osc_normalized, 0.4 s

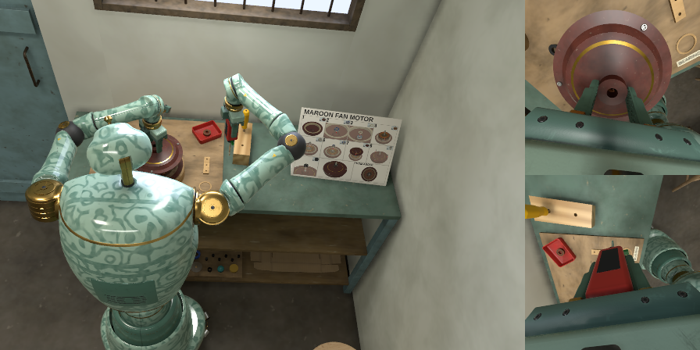R 480 -298 297, 1 0 -100, -96 -28 -1, 42. L 478 -7 183, 0 0 -100, -72 -69 0, 44. Base. Camera -699 -245 1547, 61 -10 -79, -2 -99 11

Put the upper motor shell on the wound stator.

[0.000, 0.000, 0.000, 0.000, 0.000, 0.000, 0.42, -0.010, 0.004, -0.141, 0.000, 0.000, 0.000, 0.38, 0.000, 0.000, 0.000]
